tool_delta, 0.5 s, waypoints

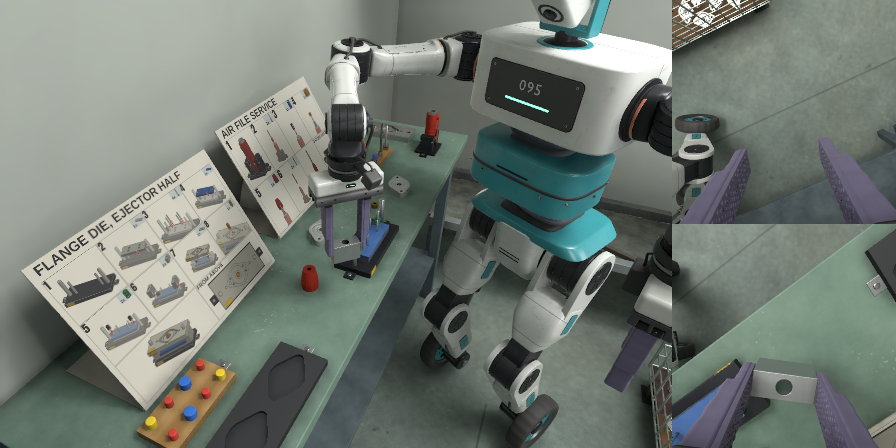R 14 566 698, 0 100 0, -94 0 -34, 56. L 398 528 390, 0 100 0, -67 0 -74, 67. Base. Camera 706, 0 59 80, 100 1 0

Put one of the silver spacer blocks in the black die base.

R449463469501500568490 L500500500 B500500500
